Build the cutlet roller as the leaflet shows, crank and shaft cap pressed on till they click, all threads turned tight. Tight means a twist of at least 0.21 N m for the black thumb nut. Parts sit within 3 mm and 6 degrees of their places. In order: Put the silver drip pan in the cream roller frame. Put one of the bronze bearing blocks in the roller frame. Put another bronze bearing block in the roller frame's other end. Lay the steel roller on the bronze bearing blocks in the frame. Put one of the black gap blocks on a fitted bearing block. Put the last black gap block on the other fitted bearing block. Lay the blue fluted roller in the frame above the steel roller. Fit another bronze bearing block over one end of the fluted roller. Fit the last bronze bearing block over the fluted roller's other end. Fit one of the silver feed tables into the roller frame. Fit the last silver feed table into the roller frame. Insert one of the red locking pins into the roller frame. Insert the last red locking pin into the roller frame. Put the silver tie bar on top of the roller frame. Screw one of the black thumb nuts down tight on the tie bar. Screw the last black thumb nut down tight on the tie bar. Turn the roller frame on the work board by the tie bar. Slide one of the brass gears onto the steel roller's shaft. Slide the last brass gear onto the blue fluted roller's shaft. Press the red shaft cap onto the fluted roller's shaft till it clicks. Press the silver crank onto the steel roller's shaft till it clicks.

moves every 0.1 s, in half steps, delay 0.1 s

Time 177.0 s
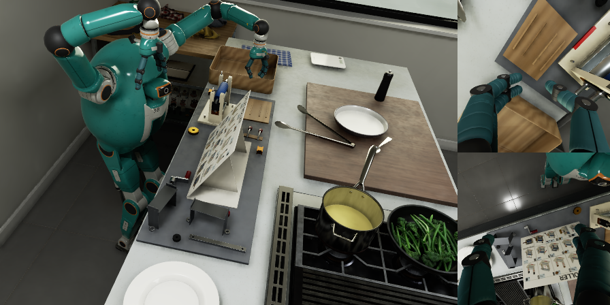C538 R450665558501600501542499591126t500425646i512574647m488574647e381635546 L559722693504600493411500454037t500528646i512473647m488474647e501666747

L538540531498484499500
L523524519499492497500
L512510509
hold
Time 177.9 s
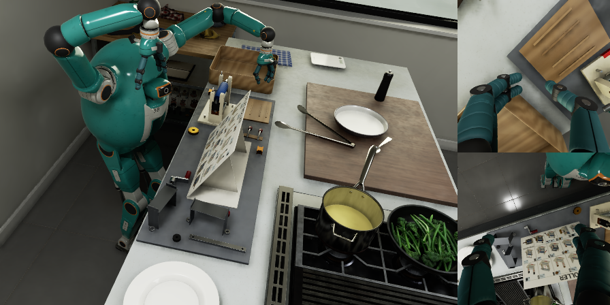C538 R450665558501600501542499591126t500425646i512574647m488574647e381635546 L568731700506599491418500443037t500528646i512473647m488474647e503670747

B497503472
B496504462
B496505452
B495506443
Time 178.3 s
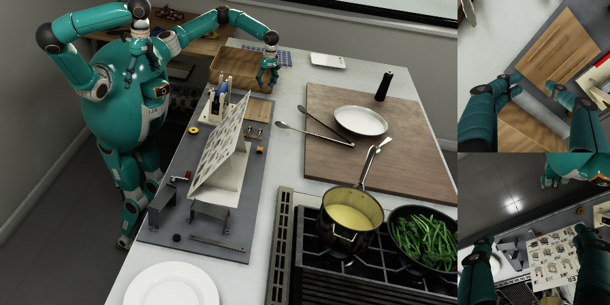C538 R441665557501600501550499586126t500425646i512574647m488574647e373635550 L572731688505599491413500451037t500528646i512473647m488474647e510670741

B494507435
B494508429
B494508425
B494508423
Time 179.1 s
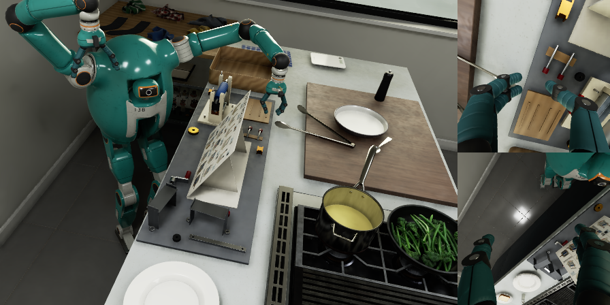C538 R400665562501600500582499557126t500425646i512574647m488574647e336635584 L573731625501599490400500493037t500528646i512473647m488474647e540670701

B494507435
B495506443
B496505451
B497504460
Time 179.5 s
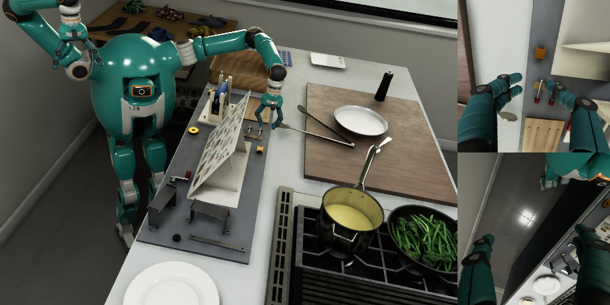C538 R383665570501600500592499540126t500425646i512574647m488574647e324635605 L566731599499599490401500512037t500528646i512473647m488474647e547670679

B498503471
B498502482
hold
hold
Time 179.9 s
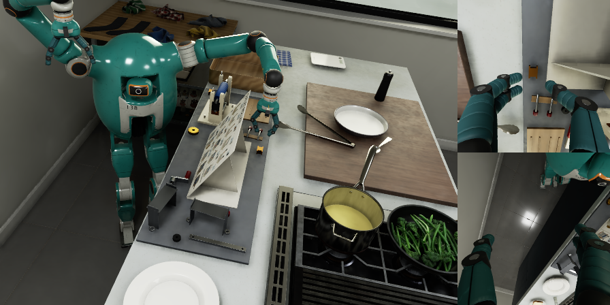C538 R377665574501600500594499533126t500425646i512574647m488574647e320635615 L561731589498599490402500519037t500528646i512473647m488474647e549670668

hold
hold
hold
L500500500
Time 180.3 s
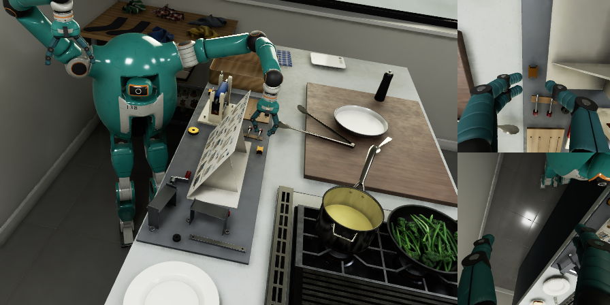C538 R377665574501600500594499533126t500425646i512574647m488574647e320635615 L561731589498599490402500519037t500528646i512473647m488474647e549670668

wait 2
L500502500
L502516501
L501532503
L501546503500498500500
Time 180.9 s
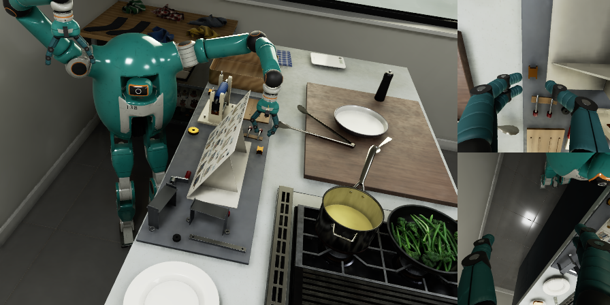C538 R377665574501600500594499533126t500425646i512574647m488574647e320635615 L561733589498599490402500519037t500528646i512473647m488474647e549670668

L503554503
L503552503
L501540503
L500522500
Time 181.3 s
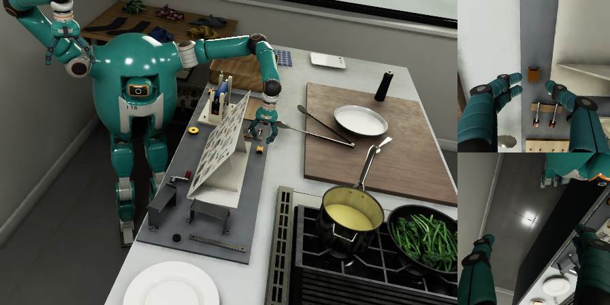C538 R377665574501600500594499533126t500425646i512574647m488574647e320635615 L562743590498599490402500518037t500528646i512473647m488474647e550673668

L500508500
hold
hold
hold
L500504500
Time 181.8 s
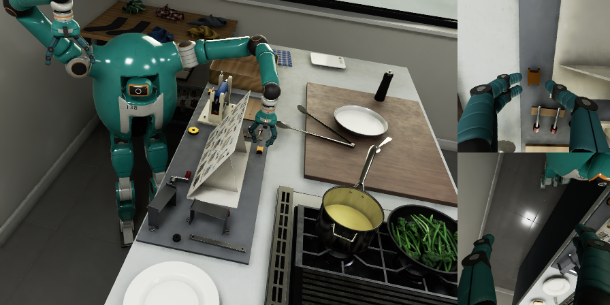C538 R377665574501600500594499533126t500425646i512574647m488574647e320635615 L562746590498599490402500518037t500528646i512473647m488474647e551674668

L500510500
L499516502
L499520502
L499524502
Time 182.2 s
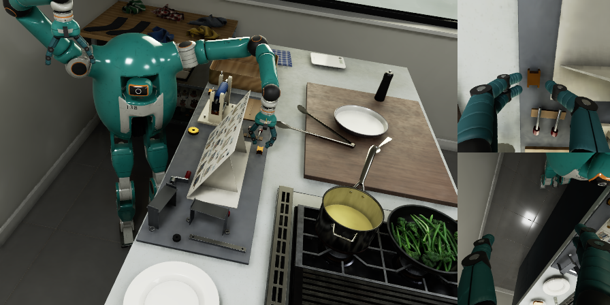C538 R377665574501600500594499533126t500425646i512574647m488574647e320635615 L562749590498599490402500518037t500528646i512473647m488474647e551674667

L500524500498500499500
L500524500
L500522500
L500516500
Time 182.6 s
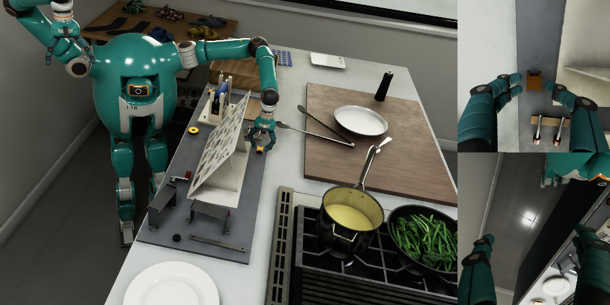C538 R377665574501600500594499533126t500425646i512574647m488574647e320635615 L562754590498599489402500518037t500528646i512473647m488474647e551676667

L500510500
L500506500
hold
hold
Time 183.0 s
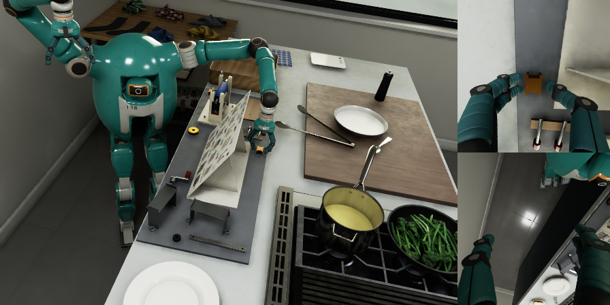C538 R377665574501600500594499533126t500425646i512574647m488574647e320635615 L562756590498599489402500518037t500528646i512473647m488474647e551677667

hold
Lt500495500i500506500m500505500
hold
Lt500495500m500505500
Lt500495500i500506500m500505500
Lt500495500i500506500m500505500
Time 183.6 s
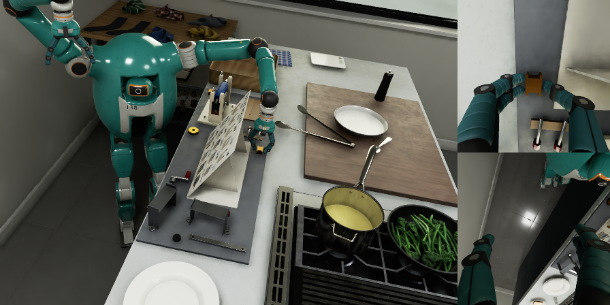C538 R377665574501600500594499533126t500425646i512574647m488574647e320635615 L562756590498599489402500518028t500523646i512478647m488478647e551677667

Lt500495500i500506500m500505500
Lt500499499i500502499m500501500
Lt500492497i500506497m500505498
Lt500486494i500511495m500510496
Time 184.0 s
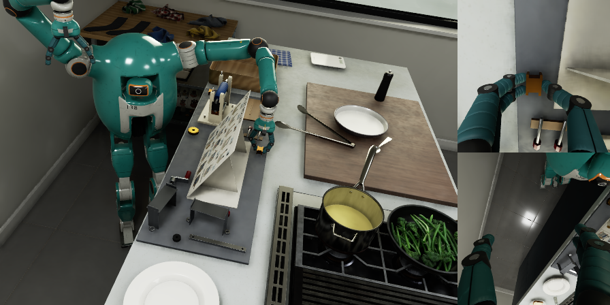C538 R377665574501600500594499533126t500425646i512574647m488574647e320635615 L562756590499599489402501518023t500520646i512481648m488481647e551677667

Lt500481492i500514495m500513495
L500498500t500482493
L500492500t500483493
L501484503500498500500
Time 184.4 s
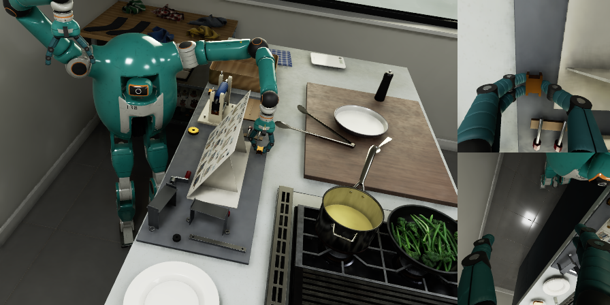C538 R377665574501600500594499533126t500425646i512574647m488574647e320635615 L562756590498599489402500518020t500519645i512482646m488482646e551677667

L503474510500494500500
L510464525500486500500
L516456542500478500500
L526452563500468500500
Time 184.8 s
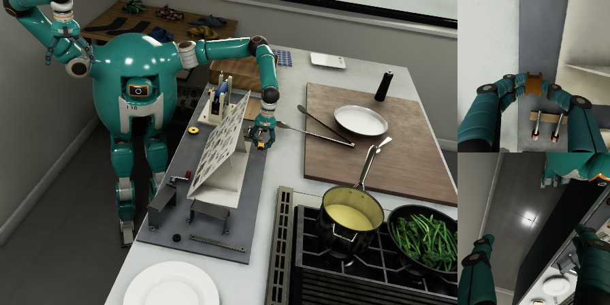C538 R377665574501600500594499533126t500425646i512574647m488574647e320635615 L563751593499599489401500513020t500519645i512482646m488482646e551675670

L534452581502456501500
L538452593502450501500
L539452596502448501500
L537454590500450500500
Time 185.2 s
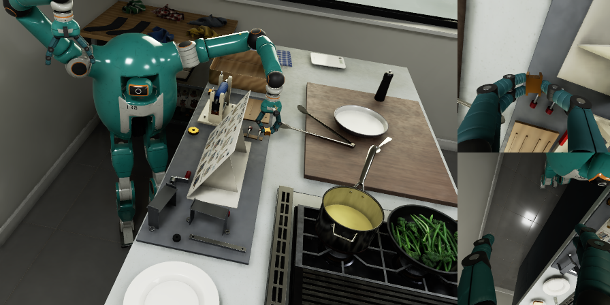C538 R377665574501600500594499533126t500425646i512574647m488574647e320635615 L570741609502599489402500483020t500519645i512482646m488482646e550673687

L532462580501456498500
L526470563503466499500
L516478542502478501500
L511488523500488500500
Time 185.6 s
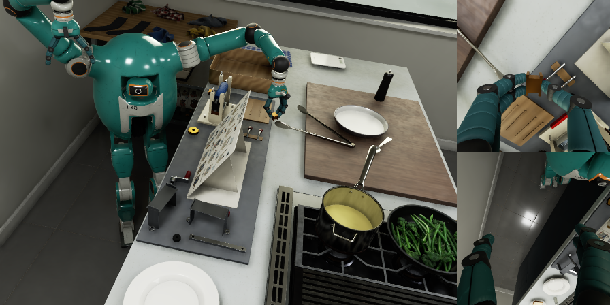C538 R377665574501600500594499533126t500425646i512574647m488574647e320635615 L577732627505599491412500452020t500519645i512482646m488482646e547673701

L505496510500494500500
hold
hold
B501500501
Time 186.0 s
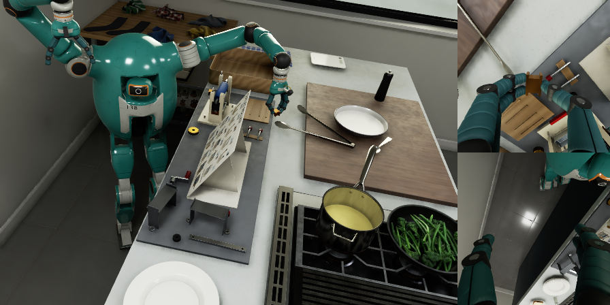C538 R377665574501600500594499533126t500425646i512574647m488574647e320635615 L578731630506599491415500447020t500519645i512482646m488482646e546674703

B506496507
B515489518
B526481530
B536475540
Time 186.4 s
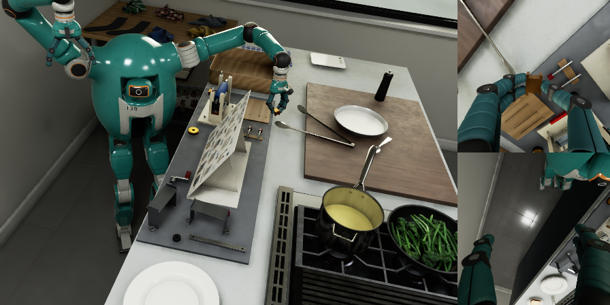C538 R379665569501600499593500537126t500425646i512574647m488574647e321635610 L578731632506599491417500444020t500519645i512482646m488482646e544674703

B542471546
B544470549
B542472548
B538475543
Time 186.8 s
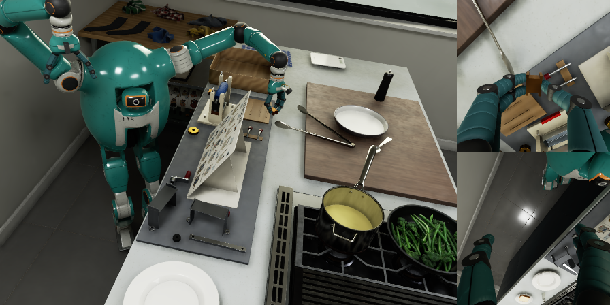C538 R387665542501600500587499549126t500425646i512574647m488574647e324635577 L575731632507599492426500433020t500519645i512482646m488482646e533674699

B530480533
B520487522
B508494510
B503496506
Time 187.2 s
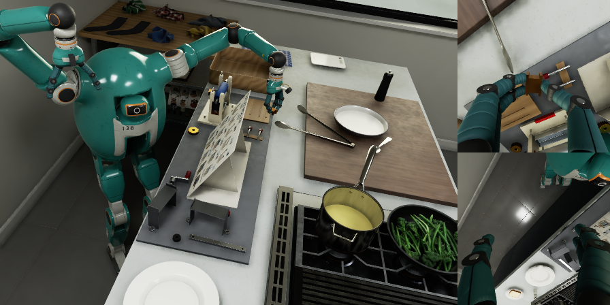C538 R395665525501600501582499557126t500425646i512574647m488574647e329635552 L574731632508599493432500426020t500519645i512482646m488482646e524674696

B506492510
B512484519
B519477527
B524472534
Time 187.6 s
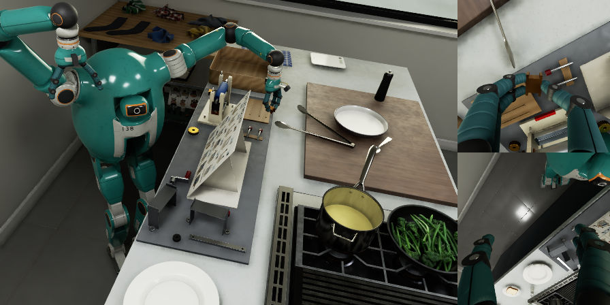C538 R397665522501600500580500560126t500425646i512574647m488574647e330635546 L572731635508599493435500424020t500519645i512482646m488482646e520674695

B527468538
B527467539
B527468539
B526470538
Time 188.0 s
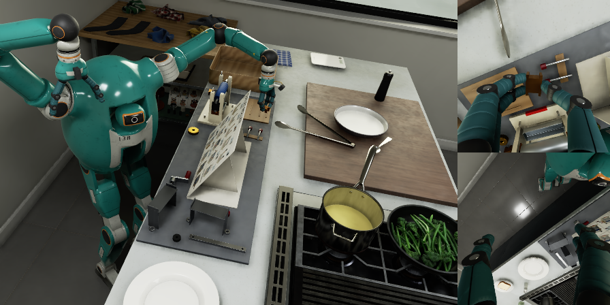C538 R404665503501600500573499569126t500425646i512574647m488574647e335635521 L565731636509599494444500417020t500519645i512482646m488482646e508674690

B523473534
L502500501 B519477528
B514483520
B508490512
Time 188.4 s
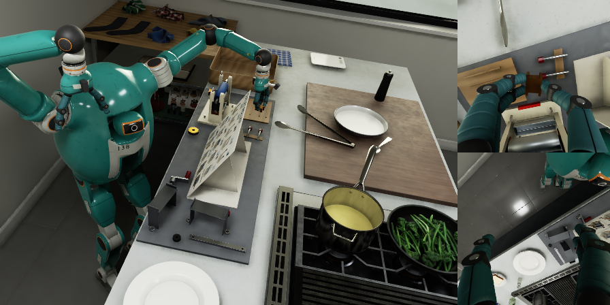C538 R412665488501600501566499575126t500425646i512574647m488574647e342635498 L560731636509599495453500412020t500519645i512482646m488482646e496674685

B503496505
B502495505
B504490511
B507483518
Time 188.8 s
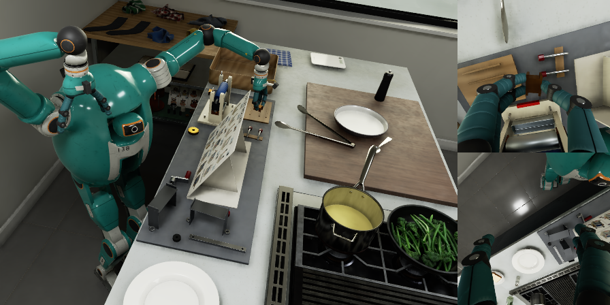C538 R414665487501600500564499577126t500425646i512574647m488574647e344635493 L558731637509599495455500411020t500519645i512482646m488482646e493674683

B510476524
B513471529
B515468533
B516467535
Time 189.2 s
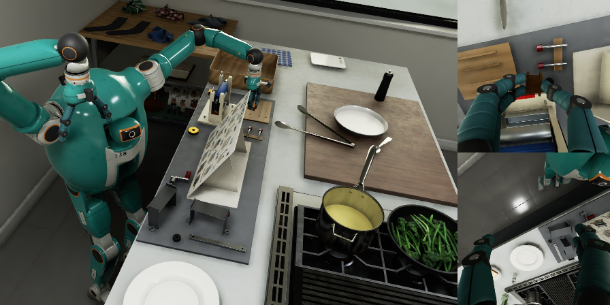C538 R418665476501600500558499581126t500425646i512574647m488574647e347635479 L550731637510599496462500408020t500519645i512482646m488482646e483674679

B516466535
B515467534
B514470532
B512473528
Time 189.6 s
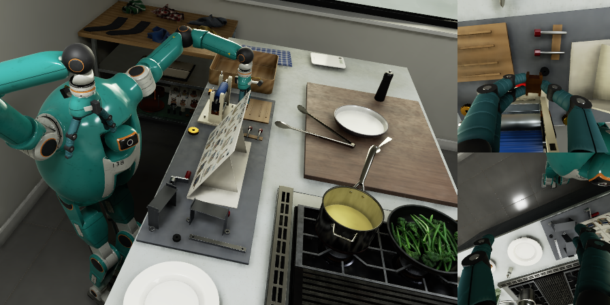C538 R425665462501600501549499587126t500425646i512574647m488574647e355635458 L540731636510599497471500404020t500519645i512482646m488482646e469674672

B510478523
B508484518
B505490511
hold
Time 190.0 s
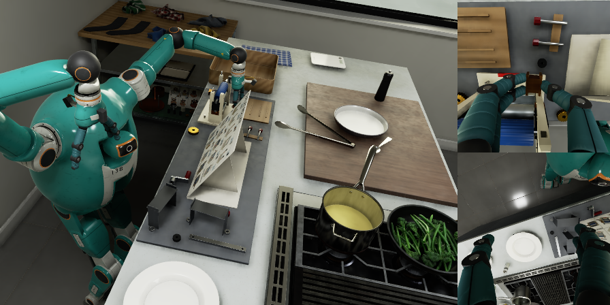C538 R431665454501600501543499590126t500425646i512574647m488574647e361635445 L533731636510599498478500402020t500519645i512482646m488482646e459674666

hold
hold
hold
hold
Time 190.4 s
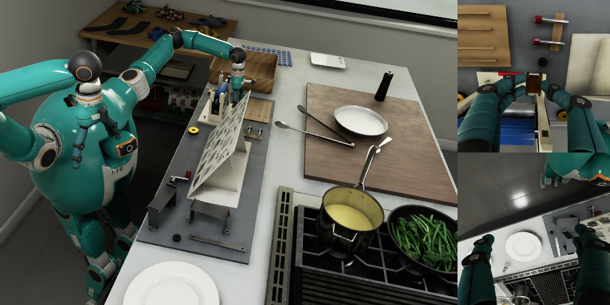C538 R431665455501600500543499590126t500425646i512574647m488574647e362635443 L533731637510599498478500402020t500519645i512482646m488482646e458674665

hold
hold
hold
L497488508
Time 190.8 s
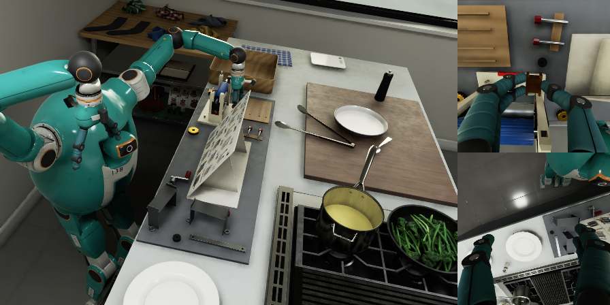C538 R431665455501600501543499590126t500425646i512574647m488574647e362635443 L533731636510599498478500402020t500519645i512482646m488482646e459674665

L494472517
L490450533
L485436548
L478426566
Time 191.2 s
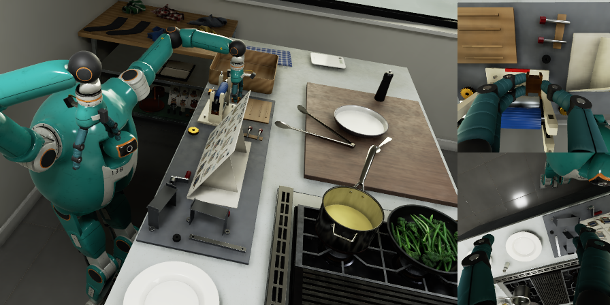C538 R431665454501600501543499590126t500425646i512574647m488574647e362635443 L532723641510599498478500402020t500519645i512482646m488482646e456674666

L473426584
L468438597
L466456603
L466474598502498501500e475510510
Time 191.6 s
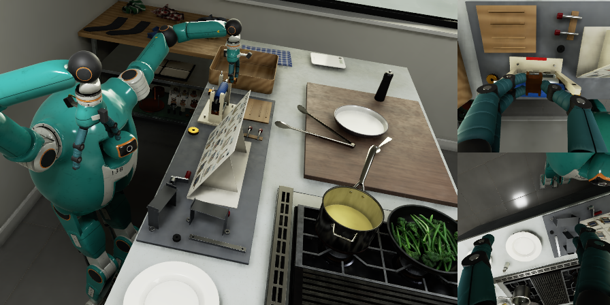C538 R431665454501600501543499590126t500425646i512574647m488574647e362635443 L525709660511599497478499402020t500519645i512482646m488482646e450674668

L471486585t500484494m500513495
L480496561
L489500536
L496500518
